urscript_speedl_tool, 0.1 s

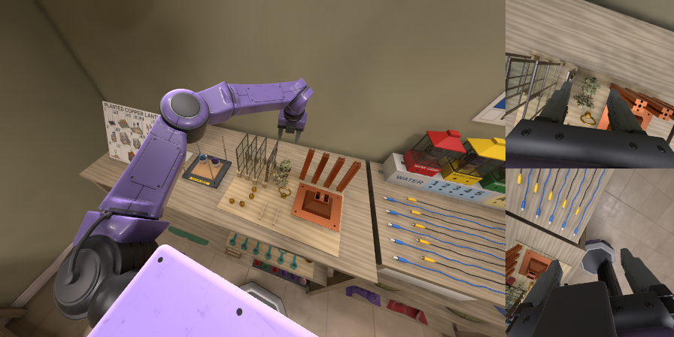R 611 294 80, 0 100 0, 32 0 -95, 94. L 149 450 551, 7 97 25, 97 0 -24, 57. Base. Head 26 50. Camera 693, 0 77 64, 100 0 0

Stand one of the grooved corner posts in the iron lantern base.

speedl(in_tool([-0.002, 0.004, 0.001, 0.00, 0.00, 0.00]), a=5) # right
rq_move(0) # right
speedl(in_tool([-0.006, 0.004, 0.004, 0.00, 0.00, 0.00]), a=5) # left
rq_move(100) # left
set_base([0.000, 0.000, -0.36])
set_head([0.00, 0.00])
